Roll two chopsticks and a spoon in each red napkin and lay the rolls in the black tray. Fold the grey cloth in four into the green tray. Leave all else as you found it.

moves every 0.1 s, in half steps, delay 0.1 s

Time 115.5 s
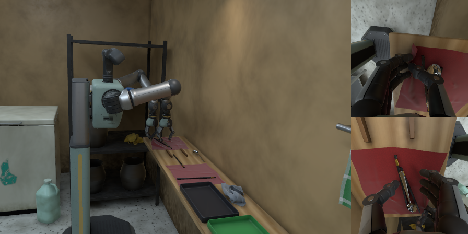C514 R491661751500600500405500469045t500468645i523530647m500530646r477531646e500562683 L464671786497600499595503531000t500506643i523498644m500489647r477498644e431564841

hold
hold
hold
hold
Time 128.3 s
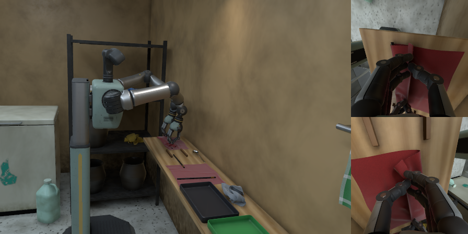C514 R503667753475597492406474477000t500494644i523497644m500510649r477500645e497567693 L491667794476597492592526530000t500505643i523498644m500489647r477497645e447563827

hold
hold
hold
hold
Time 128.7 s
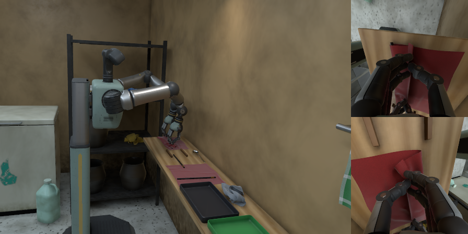C514 R503667753475597492406474476000t500494644i523497644m500510649r477500645e497567693 L491667794476597492592525530000t500505643i523498644m500489647r477497645e447563827

hold
hold
hold
hold
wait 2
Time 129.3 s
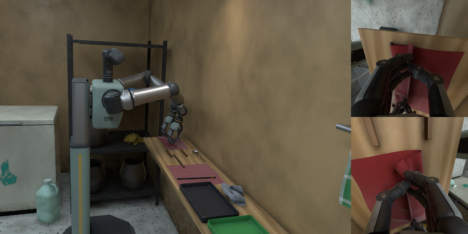C514 R503667753475597492406474476000t500494644i523497644m500510649r477500645e497567693 L491667794476597492592525530000t500505643i523498644m500489647r477497645e447563827

hold
hold
hold
hold
hold
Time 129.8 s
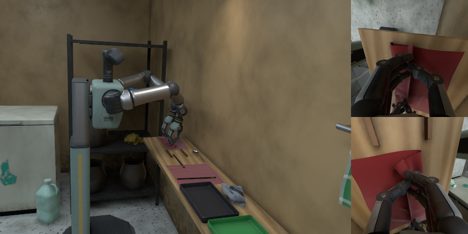C514 R503667753475597492406474476000t500494644i523497644m500510649r477500645e497567693 L491667794476597492592525530000t500505643i523498644m500489647r477497645e447563827

hold
hold
hold
hold
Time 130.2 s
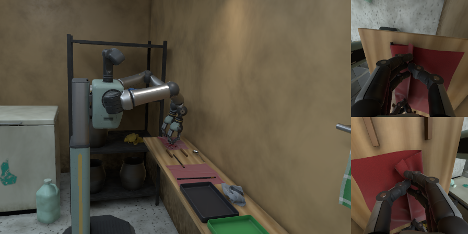C514 R503667753475597492406474476000t500494644i523497644m500510649r477500645e497567693 L491667794476597492592525530000t500505643i523498644m500489647r477497645e447563827

hold
hold
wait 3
R499504497 L498502499
R499506497t500510495i500502500m500489495r500499499 L498504499t500494497i500499501m500508497r500501500
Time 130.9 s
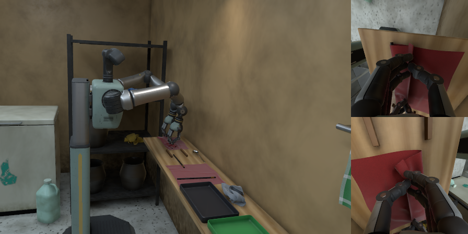C514 R503667753475597492406474476000t500494644i523497644m500510649r477500645e497567693 L491667794476597492592525530000t500505643i523498644m500489647r477497645e447563827

R499506497t500502499i500507502m500495497r500505501 L498504499t500502500i500494502m500503499r500495501
R499506497t500499500i500508503m500496498r500506501 L499504497t500505502i500493503m500502500r500494502
R499506497t500494500i500511502m500499498r500508501 L499504497t500510502i500490502m500497499r500491501
R498506499t500496501i500505501m500496498r500504501 L500504496t500507502i500496501m500499499r500496501
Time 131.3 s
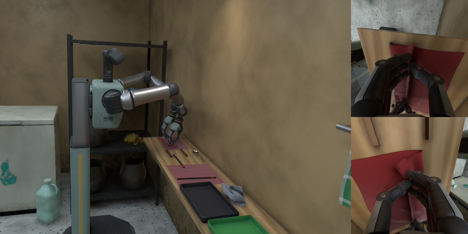C514 R503668753475597492406474477000t500494644i523502645m500510648r477504646e497568693 L492668794476597492592525530000t500507643i523494645m500490647r477493646e448564826

Rt500493500i500506500m500500498r500505500 L502502496t500507501i500495500m500496500r500495500
R500502500t500497500i500503500r500502500 L501502498t500502500i500498500m500499500r500498500
R504502502t500495500i500505500m500505500r500505500 L503502499t500504500i500495500m500496500r500495500
R506500501502500496500t500499500i500503500m500503501r500502500 L506500501501500498500t500501500i500498500m500498500r500498500
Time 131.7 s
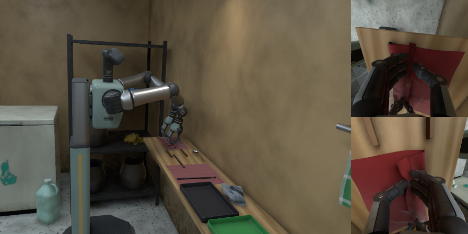C514 R504669753475597492406474477003t500488645i523509646m500509646r477509646e497568694 L492669794476597492592525530010t500515645i523488646m500487646r477487646e448564826

R511498501503500495500t500496500i500505500m500505501r500505500 L512498503503500495500t500504500i500495500m500495500r500496500
R514496502503500493500t500498500i500502500m500503500r500502500 L515496505502500490500t500502500i500498500m500498500r500499500
R516496503502500490500t500495500i500505500m500505500r500505500 L514494507502500490500t500505500i500495500m500495500r500496500
R515494501502500490500t500493500i500507500m500507500r500507500 L513494506504500491500t500505500i500496500m500495500r500495500
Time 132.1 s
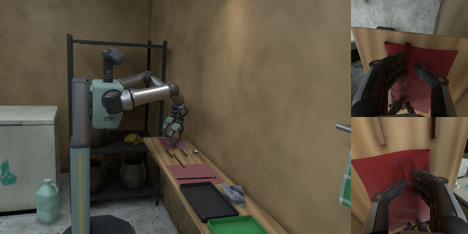C514 R507668754480598494405479476012t500484645i523514646m500514646r477514646e497567693 L495668795480598494593521530017t500518645i523483646m500483646r477484646e448564827

R513492500502502490500 L514492504504496491500i500496500m500496500r500496500
R515488496502504490500 L512488503504494491500
R515484496502508490500m500502500 L511484505504490491500
R514480493502510490500r500501500 L510482507504488491500
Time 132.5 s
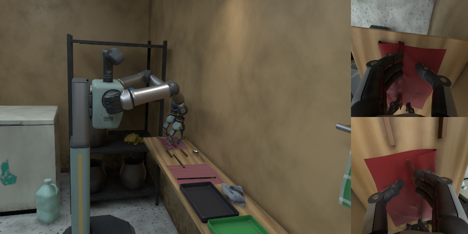C514 R511666754487599496403486478024t500478645i523520646m500520647r477520646e497565691 L498666797487599496593513534026t500522645i523479646m500479646r477479646e446562828

R515476492502512490500 L510480507504484491500
R515474492502512490500 L511476505505482489500
R513476491502512490500 L509476504504482491500
R513476491502512490500 L508478506504482491500
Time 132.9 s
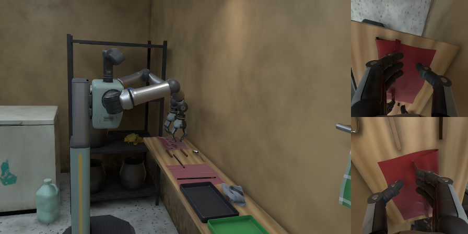C514 R514661753493600498401493486025t500478645i523521646m500521647r477521646e498562688 L501662799494600498590506544026t500522645i523479646m500479646r477479646e444560830

R512480493502512492500 L506482505503486493500e492486503
R510484494503510495500 L507486503503488495500
L504494502
R499498497
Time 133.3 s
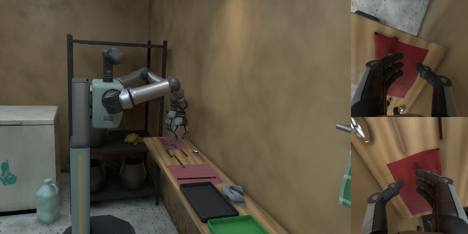C514 R517657752499600500400499494025t500478645i523521646m500521647r477521646e498559684 L503657800499600500584500554026t500522645i523479646m500479646r477479646e442558831

L498500499
hold
hold
hold
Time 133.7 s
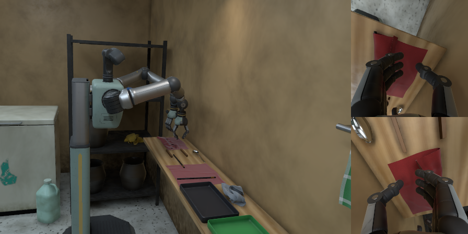C514 R517656752499600500400499495025t500478645i523521646m500521647r477521646e498559684 L503657800499600500584500554026t500522645i523479646m500479646r477479646e442558831

hold
hold
hold
hold
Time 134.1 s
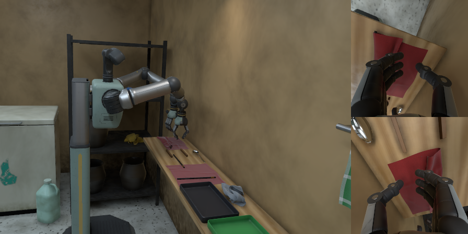C514 R517656752499600500400499495025t500478645i523521646m500521647r477521646e498559684 L503657800499600500584500554026t500522645i523479646m500479646r477479646e442558831

hold
hold
hold
hold
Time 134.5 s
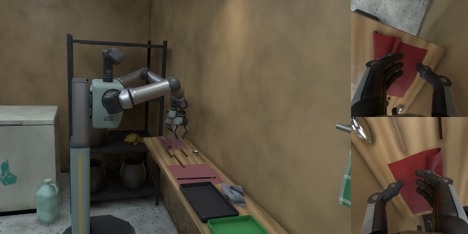C514 R517656752499600500400499495025t500478645i523521646m500521647r477521646e498559684 L503657800499600500584500554026t500522645i523479646m500479646r477479646e442558831

hold
hold
hold
hold
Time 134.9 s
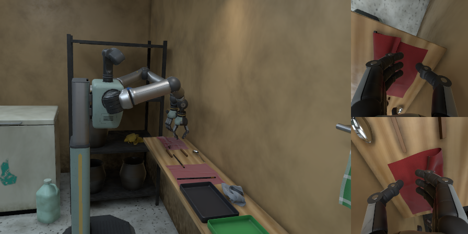C514 R517656752499600500400499495025t500478645i523521646m500521647r477521646e498559684 L503657800499600500584500554026t500522645i523479646m500479646r477479646e442558831

hold
hold
hold
hold
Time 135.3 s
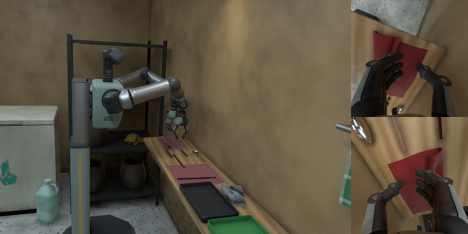C514 R517656752499600500400499495025t500478645i523521646m500521647r477521646e498559684 L503657800499600500584500554026t500522645i523479646m500479646r477479646e442558831

hold
hold
hold
hold
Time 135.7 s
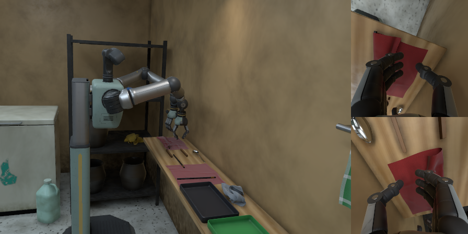C514 R517656752499600500400499495025t500478645i523521646m500521647r477521646e498559684 L503657800499600500584500554026t500522645i523479646m500479646r477479646e442558831

hold
hold
hold
hold
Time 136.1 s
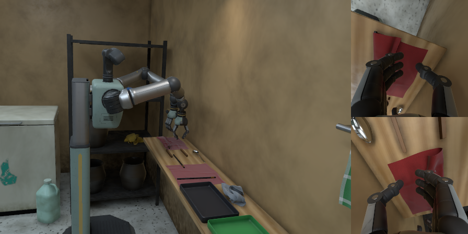C514 R517656752499600500400499495025t500478645i523521646m500521647r477521646e498559684 L503657800499600500584500554026t500522645i523479646m500479646r477479646e442558831

hold
hold
hold
hold
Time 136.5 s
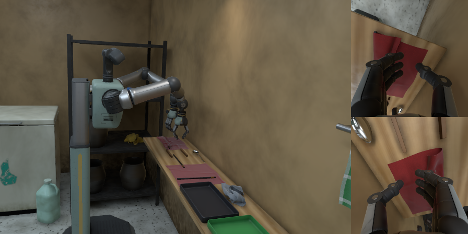C514 R517656752499600500400499495025t500478645i523521646m500521647r477521646e498559684 L503657800499600500584500554026t500522645i523479646m500479646r477479646e442558831

hold
hold
hold
hold
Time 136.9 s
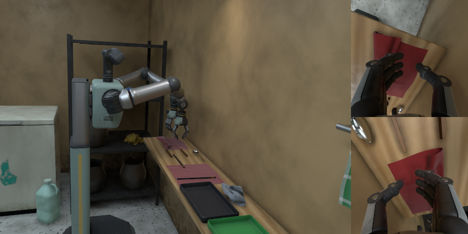C514 R517656752499600500400499495025t500478645i523521646m500521647r477521646e498559684 L503657800499600500584500554026t500522645i523479646m500479646r477479646e442558831

hold
hold
hold
hold
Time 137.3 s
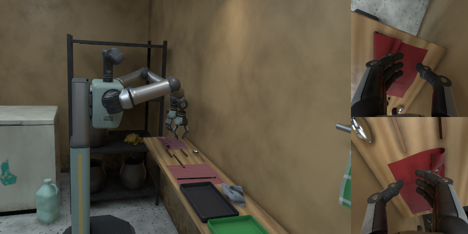C514 R517656752499600500400499495025t500478645i523521646m500521647r477521646e498559684 L503657800499600500584500554026t500522645i523479646m500479646r477479646e442558831

hold
hold
hold
hold
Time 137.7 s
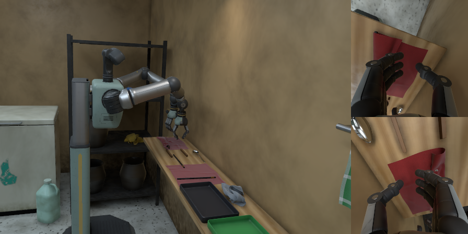C514 R517656752499600500400499495025t500478645i523521646m500521647r477521646e498559684 L503657800499600500584500554026t500522645i523479646m500479646r477479646e442558831

hold
hold
hold
hold
hold
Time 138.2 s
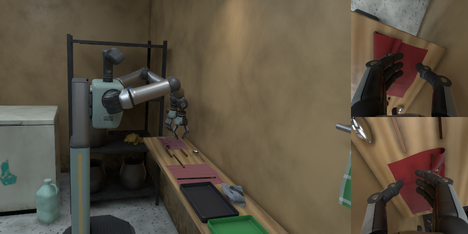C514 R517656752499600500400499495025t500478645i523521646m500521647r477521646e498559684 L503657800499600500584500554026t500522645i523479646m500479646r477479646e442558831

hold
hold
hold
hold
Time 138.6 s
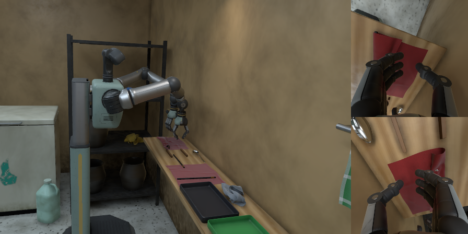C514 R517656752499600500400499495025t500478645i523521646m500521647r477521646e498559684 L503657800499600500584500554026t500522645i523479646m500479646r477479646e442558831

hold
hold
hold
hold
hold
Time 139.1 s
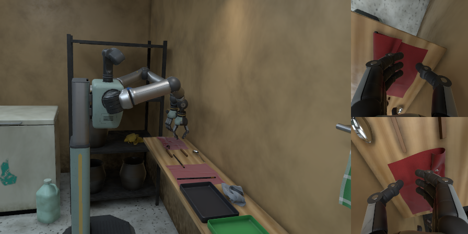C514 R517656752499600500400499495025t500478645i523521646m500521647r477521646e498559684 L503657800499600500584500554026t500522645i523479646m500479646r477479646e442558831

hold
hold
hold
hold
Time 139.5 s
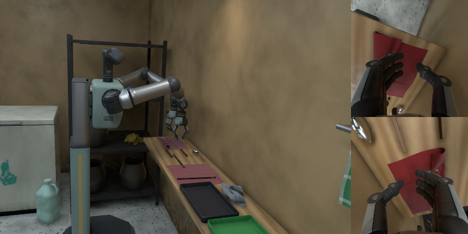C514 R517656752499600500400499495025t500478645i523521646m500521647r477521646e498559684 L503657800499600500584500554026t500522645i523479646m500479646r477479646e442558831

hold
hold
hold
hold
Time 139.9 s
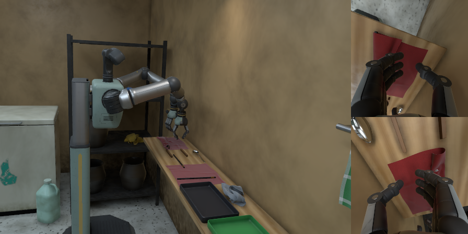C514 R517656752499600500400499495025t500478645i523521646m500521647r477521646e498559684 L503657800499600500584500554026t500522645i523479646m500479646r477479646e442558831

hold
hold
hold
hold
